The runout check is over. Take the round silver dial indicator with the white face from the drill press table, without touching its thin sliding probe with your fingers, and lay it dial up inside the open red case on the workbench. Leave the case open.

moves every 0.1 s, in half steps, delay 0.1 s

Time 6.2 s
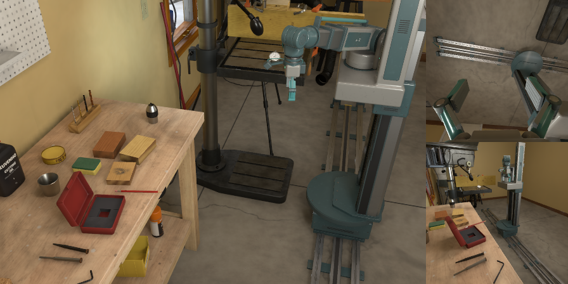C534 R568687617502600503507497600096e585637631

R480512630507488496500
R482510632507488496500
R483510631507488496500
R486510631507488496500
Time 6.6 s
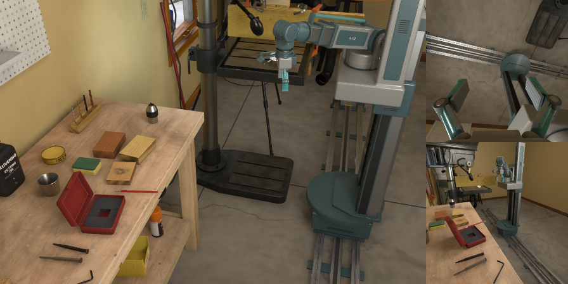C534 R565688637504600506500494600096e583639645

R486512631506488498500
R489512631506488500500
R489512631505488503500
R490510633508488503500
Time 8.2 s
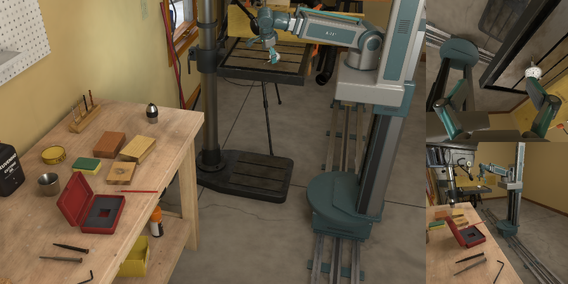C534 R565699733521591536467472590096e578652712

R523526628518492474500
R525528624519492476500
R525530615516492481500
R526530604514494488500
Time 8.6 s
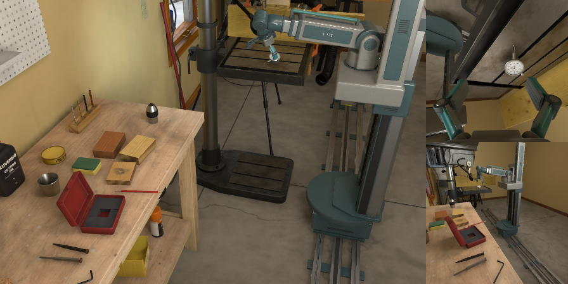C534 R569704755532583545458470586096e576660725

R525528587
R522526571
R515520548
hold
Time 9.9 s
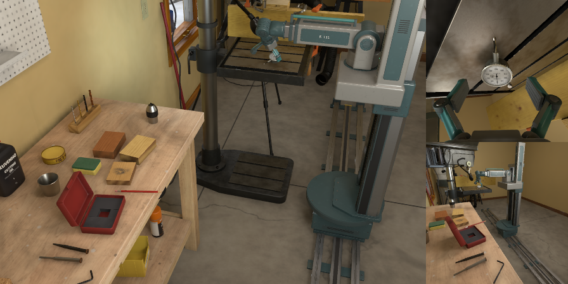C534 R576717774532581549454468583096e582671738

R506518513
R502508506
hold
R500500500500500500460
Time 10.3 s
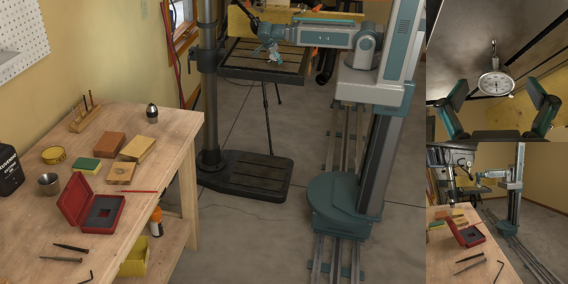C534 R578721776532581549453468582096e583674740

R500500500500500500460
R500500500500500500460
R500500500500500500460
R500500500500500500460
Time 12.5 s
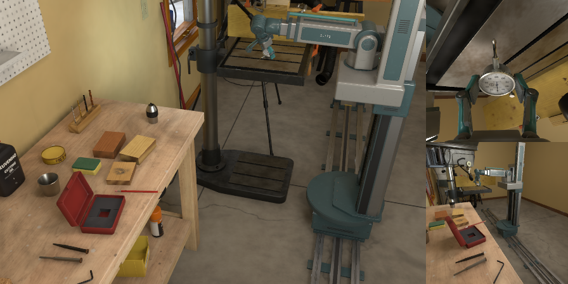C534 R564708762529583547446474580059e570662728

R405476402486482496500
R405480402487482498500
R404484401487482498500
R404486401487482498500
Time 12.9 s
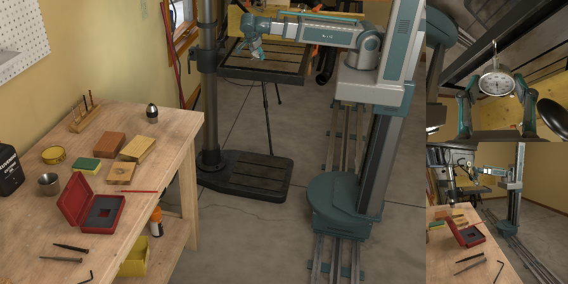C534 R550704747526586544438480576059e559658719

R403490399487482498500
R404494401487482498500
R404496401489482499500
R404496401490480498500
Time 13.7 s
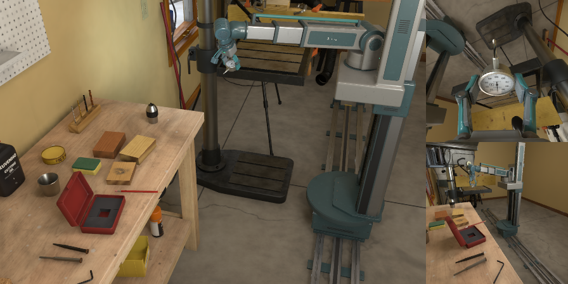C534 R514702709519591537421492560059e525653690

R404500401489482499500
R404500401489480499500
R404502401490480501500
R405502399490480501500
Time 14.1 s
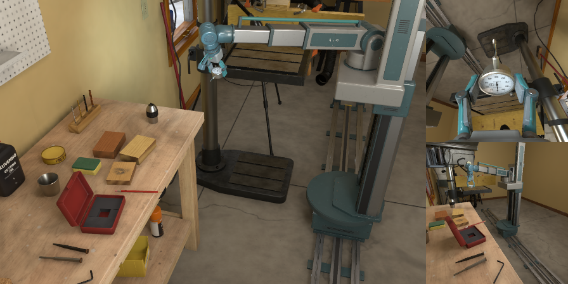C534 R497702692516593534414496551059e510652676

R405502399490480501500
R404502401490480501500
R404502401490480501500
R404502401490480501500
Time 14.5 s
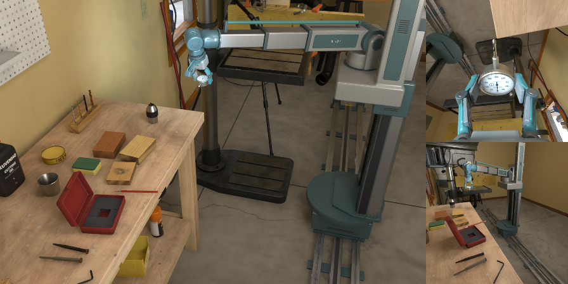C534 R480703674512595530409499541059e495651662

R404500401492480499500
R404502401493480501500
R405502399491480502500
R407502401491482502500
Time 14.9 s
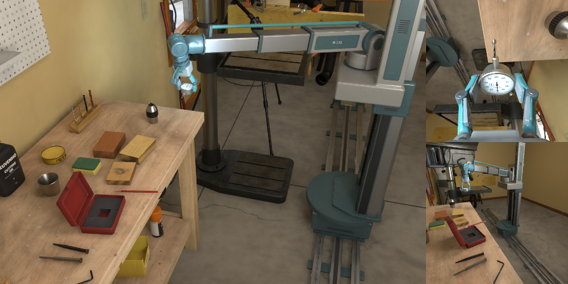C534 R465703659509596527405501531059e483651651

R411500405491484502500
R417500413493486501500
R428500425
R441500437
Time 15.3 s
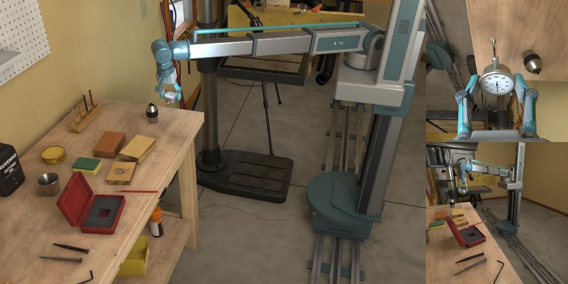C534 R449703642506597523402501520059e469650637

R462500459
hold
hold
hold
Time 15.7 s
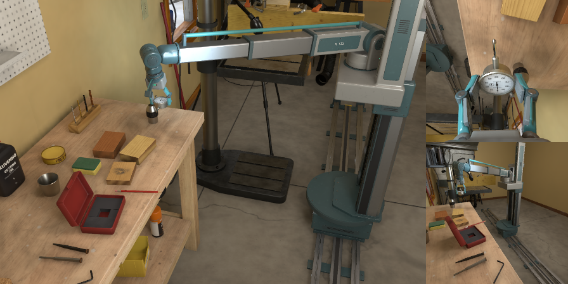C534 R441704633506597522402501519059e461651629

hold
hold
B500502500
B500507500
B500515500
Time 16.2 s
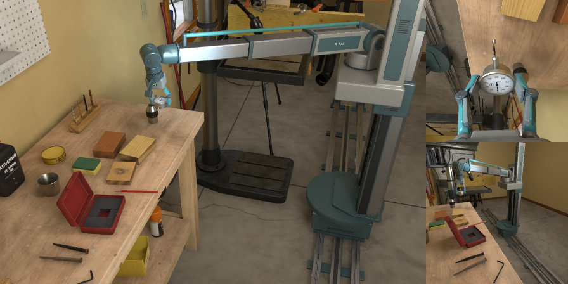C534 R441704633505597522402501519059e461650629

B500524500
B500533500
B500540500
B500546500
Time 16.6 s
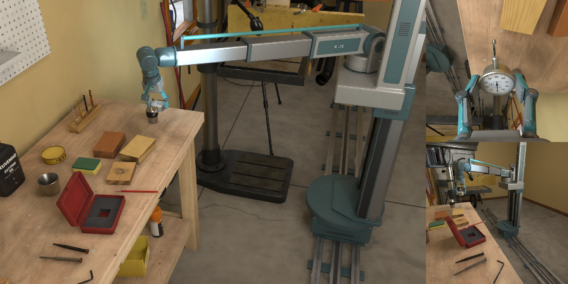C534 R438704624505597522402501519059e458650620

B500552500
B500557500
B500562500
B500565500
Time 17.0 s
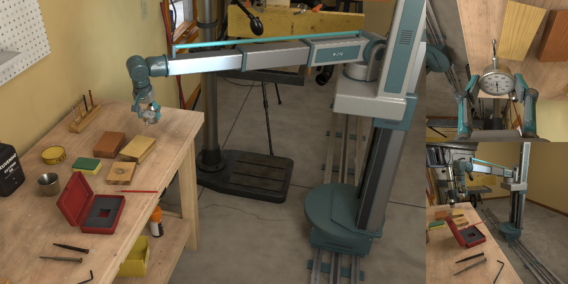C534 R432704603505597522402501519059e452650599

B500568500
B500570500
B500571500
B500570500
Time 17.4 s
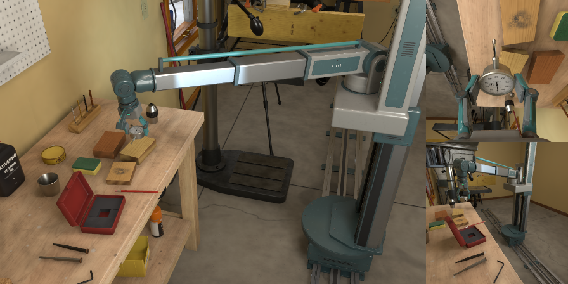C534 R422704571505597522402501519059e441650564

B500569500
B500567500
B500564500
B500560500
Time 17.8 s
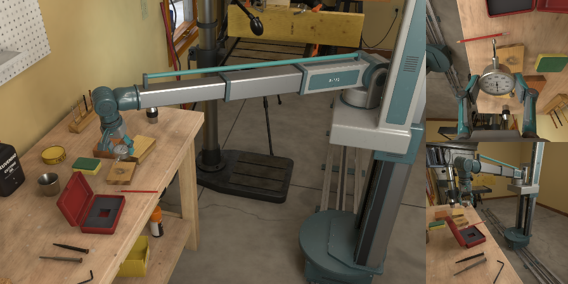C534 R414704546505597522402501519059e434650542

B500555500
B500549500
B500543500
B500536500
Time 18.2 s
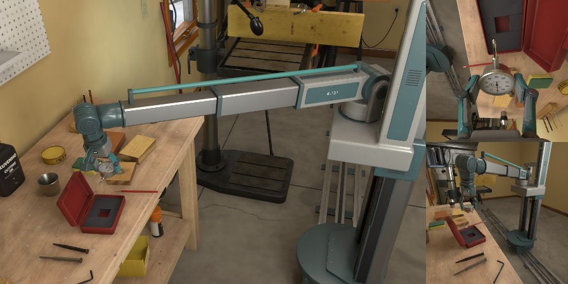C534 R406704522505597522402501519059e427651519

B500528500
B500520500
B500513500
hold
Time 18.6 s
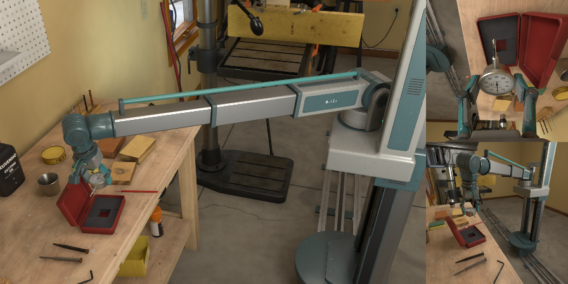C534 R402704509506597522402501519059e422651505

hold
hold
hold
hold
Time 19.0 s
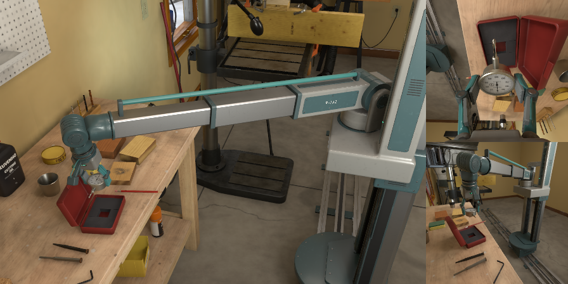C534 R402704509505597522402501519059e422650506

R497522505
R495548512
R490582516502498499500
R492600515
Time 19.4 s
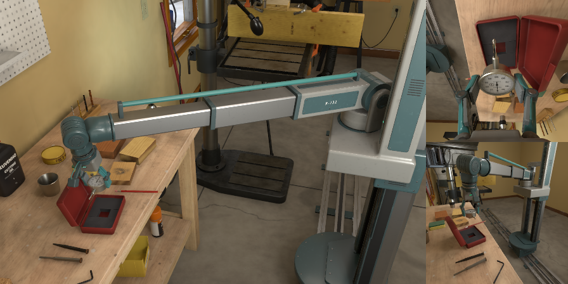C534 R402707510505597522402501519059e422654506

R494604511
R498598507
R500584503
R500568500
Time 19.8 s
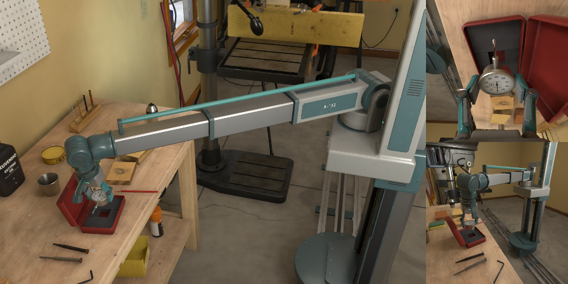C534 R400727512506597523402502518059e421673508

R500550500
R500534500
R500520500
hold
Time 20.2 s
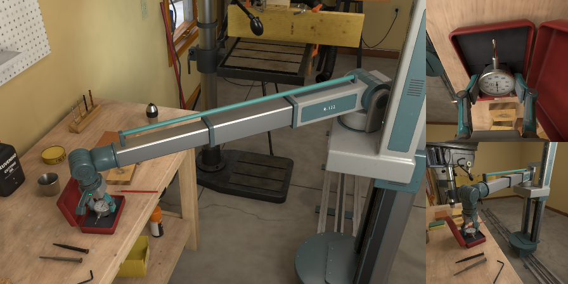C534 R400735512506597523402502518059e421679508

hold
R500502500500500500520
hold
hold
hold
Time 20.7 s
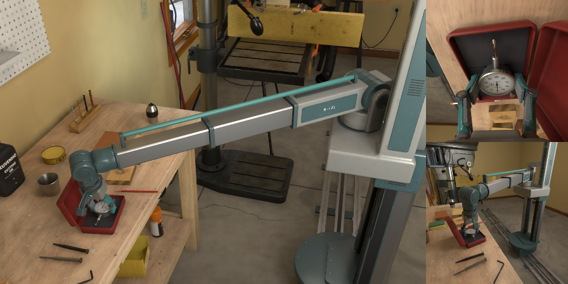C534 R400736512505597523402501518060e421680508

R500500500
hold
R500496500
R502478499
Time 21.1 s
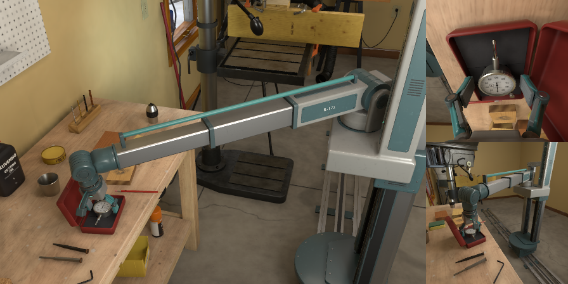C534 R400736512506597523402501518080e421680508

R503456500
R508428501
R516410500500500500516
R524400498
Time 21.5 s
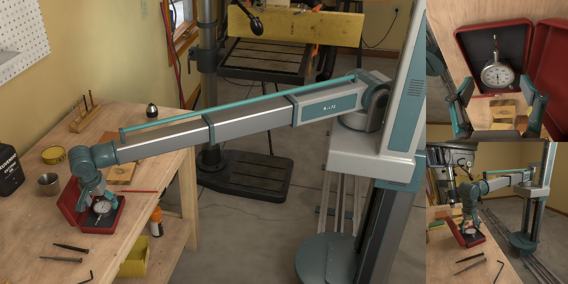C534 R401730512505597523402501518080e421674508

R531404497
R536416496
R537432497
R527456498
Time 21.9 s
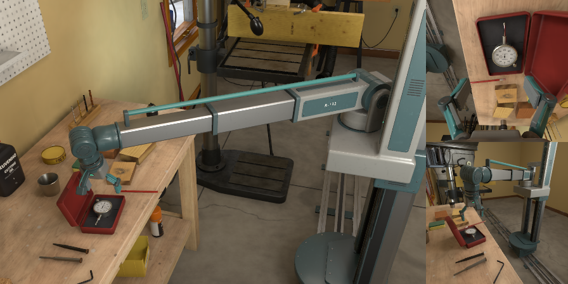C534 R407712512505597523402501518096e428657507

hold
hold
hold
hold
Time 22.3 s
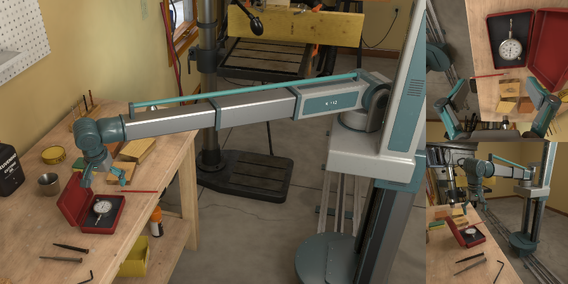C534 R409708511505597523402501518096e429654507

hold
hold
hold
hold
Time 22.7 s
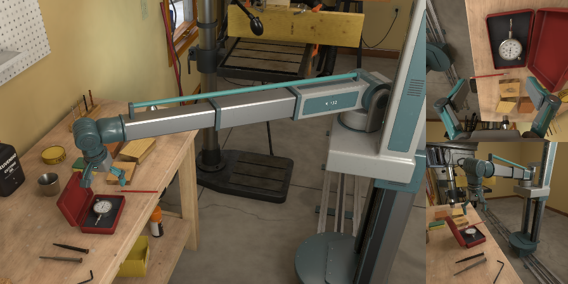C534 R409708511506597523402501518096e429654507

hold
hold
hold
hold
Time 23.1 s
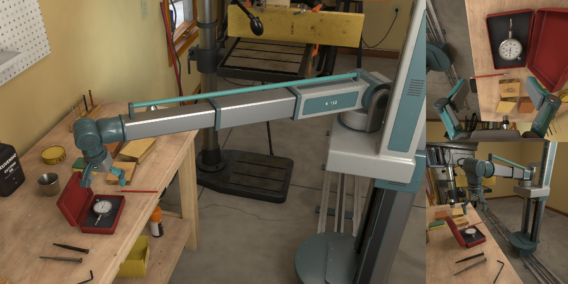C534 R409708511506597523402501518096e429654507

done
